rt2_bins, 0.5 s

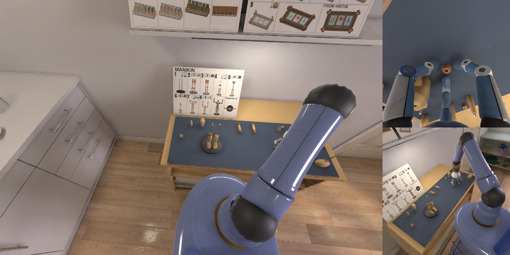R 444 -323 30, -1 0 -100, 92 38 -1, 36, tips 0 -26 147, 22 13 146, -23 13 147. Base. Camera 12 157 790, 57 5 -82, 9 -100 0

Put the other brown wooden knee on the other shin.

0 128 128 124 128 128 128 199 128 132 128 125 126 128 131 127 128 128 128 128
